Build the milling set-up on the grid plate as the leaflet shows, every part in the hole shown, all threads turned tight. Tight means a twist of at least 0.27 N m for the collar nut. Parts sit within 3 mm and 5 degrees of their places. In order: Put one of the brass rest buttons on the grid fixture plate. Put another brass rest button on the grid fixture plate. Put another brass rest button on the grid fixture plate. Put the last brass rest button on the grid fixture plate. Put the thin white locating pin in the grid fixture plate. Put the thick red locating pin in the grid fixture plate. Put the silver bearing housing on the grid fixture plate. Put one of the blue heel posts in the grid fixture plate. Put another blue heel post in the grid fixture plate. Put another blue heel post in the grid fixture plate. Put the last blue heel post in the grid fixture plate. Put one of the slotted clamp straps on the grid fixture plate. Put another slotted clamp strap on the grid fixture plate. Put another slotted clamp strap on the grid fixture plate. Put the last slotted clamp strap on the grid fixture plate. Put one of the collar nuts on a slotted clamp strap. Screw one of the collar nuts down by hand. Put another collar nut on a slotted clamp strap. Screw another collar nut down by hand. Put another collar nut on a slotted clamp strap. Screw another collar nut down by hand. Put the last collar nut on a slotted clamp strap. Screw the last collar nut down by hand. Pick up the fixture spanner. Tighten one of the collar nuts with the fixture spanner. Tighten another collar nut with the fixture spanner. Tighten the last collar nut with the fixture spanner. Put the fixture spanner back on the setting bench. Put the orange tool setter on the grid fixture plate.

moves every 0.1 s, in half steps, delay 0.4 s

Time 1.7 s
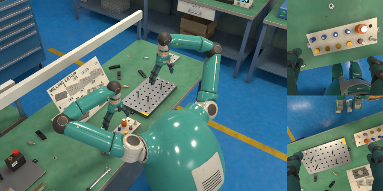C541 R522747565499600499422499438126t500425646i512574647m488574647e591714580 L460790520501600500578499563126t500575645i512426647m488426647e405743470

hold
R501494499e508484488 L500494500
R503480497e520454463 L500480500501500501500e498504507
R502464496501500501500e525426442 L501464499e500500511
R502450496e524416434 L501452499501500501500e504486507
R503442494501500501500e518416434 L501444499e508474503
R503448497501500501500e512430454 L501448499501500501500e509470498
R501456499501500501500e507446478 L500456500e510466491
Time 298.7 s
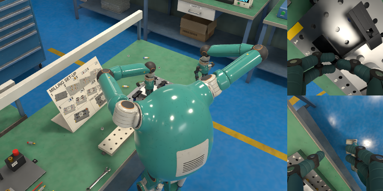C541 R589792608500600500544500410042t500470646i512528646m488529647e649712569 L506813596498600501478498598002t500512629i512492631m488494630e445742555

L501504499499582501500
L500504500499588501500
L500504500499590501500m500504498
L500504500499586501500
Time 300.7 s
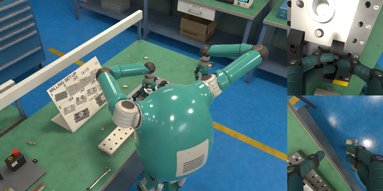C541 R589792608500600500544500410042t500470646i512528646m488529647e649712569 L506813596500600502590501456002t500512629i512491631m488494630e444740555

L500506503500548500500
L500506503499540501500
L500504503499526501500
L501504501500518500500
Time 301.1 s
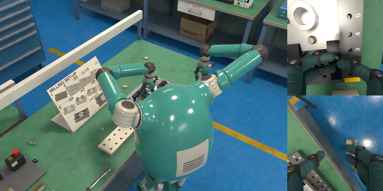C541 R589792608500600500544500410042t500470646i512528646m488529647e649712569 L506813595501600502568501427002t500512629i512491631m488494630e444739555

L500504500500516500500
L500504503500516500500
L500504503500516500500
L500504503500516500500
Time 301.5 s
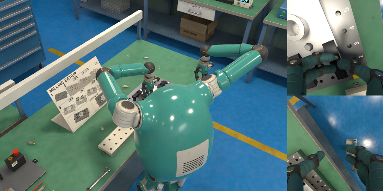C541 R589792608500600500544500410042t500470646i512528646m488529647e649712569 L506813596501600502548501412002t500512629i512491631m488495629e444739555

L500500500500498500500
hold
Lt500495498i500500501m500501500
Lt500497498
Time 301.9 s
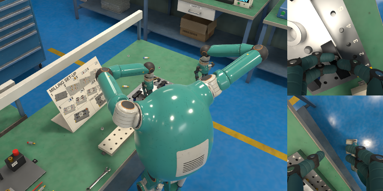C541 R589792608500600500544500410042t500470646i512528646m488529647e649712569 L506813595501600502537501407001t500512629i512493630m488496629e444739555

hold
L499502504m500501500
Lt500500499i500496501m500497501
Lt500506501i500489502m500489502
Lt500511501i500483502m500484501
Lt500512501
Lt500508501i500488500m500489500
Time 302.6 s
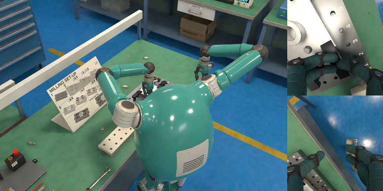C541 R589792608500600500544500410042t500470646i512528646m488529647e649712569 L506813595501600502539501408000t500511629i512497629m488496629e444739555

Li500494500
hold
Lt500500499
Lt500500499
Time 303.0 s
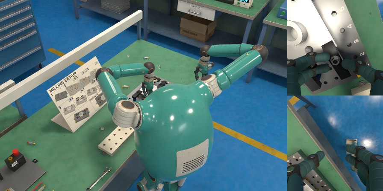C541 R589792608500600500544500410042t500470646i512528646m488529647e649712569 L506813596501600502539501408023t500522630i512482631m488482630e444739555

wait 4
L500498500
L500490500
L499484501501500501500
L500482503
L500488503
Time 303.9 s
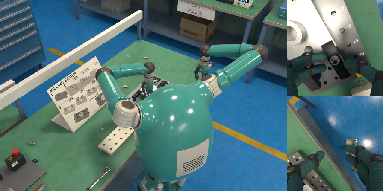C541 R589792608500600500544500410042t500470646i512528646m488529647e649712569 L506813596501600502539501408030t500524630i512477630m488477630e444739555

hold
hold
L500482500
L500464500
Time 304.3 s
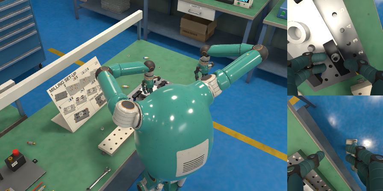C541 R589792608500600500544500410042t500470646i512528646m488529647e649712569 L506810596501600502539502408030t500524630i512477630m488477630e444737555

L500462500499500501500
L501468499496500501500
L501482499
hold
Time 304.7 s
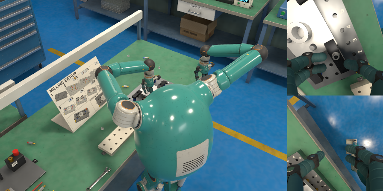C541 R589792608500600500544500410042t500470646i512528646m488529647e649712569 L506807596501600502539502408030t500524630i512477630m488477630e444736555

L500500500
hold
hold
hold
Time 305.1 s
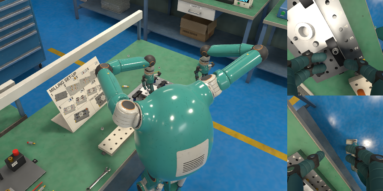C541 R589792608500600500544500410042t500470646i512528646m488529647e649712569 L506802596500600501539501408030t500524630i512477630m488477630e444733555

L500502500
L500506500
L500510500
L500510500
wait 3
